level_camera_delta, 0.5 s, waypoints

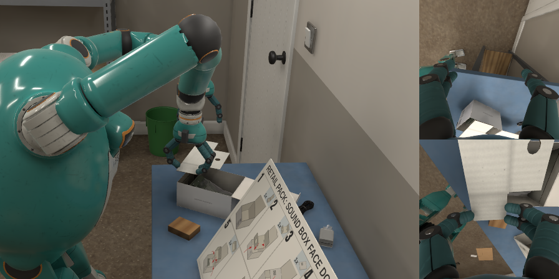R -30 705 1199, -1 100 0, 95 1 -31, 49, tips 0 -33 133, 12 33 135, -12 33 135. L -5 713 1537, 0 100 -1, 98 0 22, 118, tips 0 68 146, 12 -67 147, -12 -67 147. Base. Camera 834, 2 46 89, 100 -4 0

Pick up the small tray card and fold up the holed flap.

R500500500500500500485t500516493i500488497m500488497 L500500500500500500501t500500500i500500500m500500500 B501499437
